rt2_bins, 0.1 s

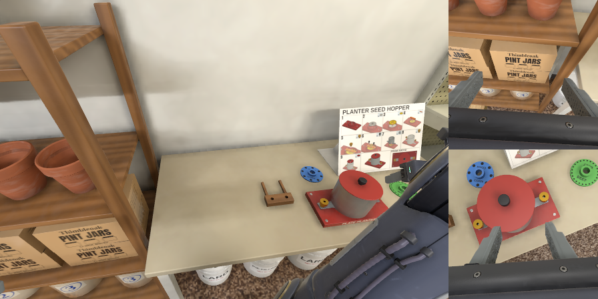R 194 -663 1108, 43 -29 -85, -56 -83 0, 60. L 329 341 1137, 80 -17 -57, -23 -97 -4, 110. Base. Camera 48 -36 1548, 70 -31 -64, -41 -91 0

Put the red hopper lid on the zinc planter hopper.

1 128 128 128 128 128 128 117 128 128 128 128 128 128 0 128 128 128
